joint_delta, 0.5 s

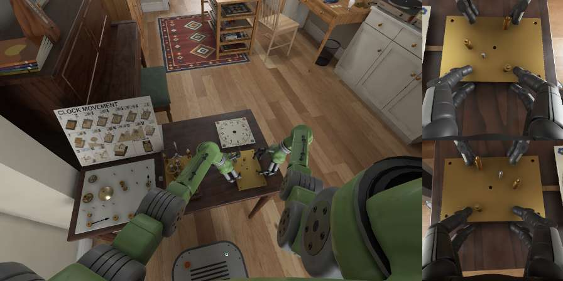R joints 37 14 28 36 65 -118 3, 462 -350 26, 1 52 -86, 100 -2 0, 69, tips 18 -43 147, 18 42 147, -18 42 147, -18 -42 146. L joints -36 15 37 19 49 -66 39, 465 -213 25, -1 -51 -86, -100 3 0, 70, tips 18 43 146, 18 -43 146, -18 -43 147, -18 43 147. Torso joints 802. Base. Camera 104 -18 858, 55 -12 -82, -21 -98 0

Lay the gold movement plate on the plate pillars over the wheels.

R492482511510502501508501t500500500i500500500m500500500r500500500 L492516488493496508504500t500501500i500500500m500500500r500501500 B500500500
